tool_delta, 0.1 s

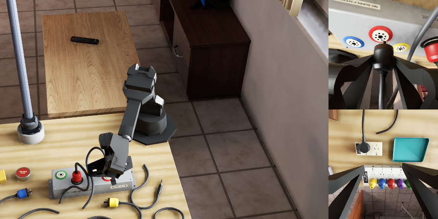R -787 1258 1013, 0 100 0, 96 0 28, 66. L -137 1361 1283, -24 71 67, -94 -1 -33, 30. Camera 2239, 3 65 76, 100 -5 0

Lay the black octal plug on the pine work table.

R500500500500500500500 L499499498499500501490
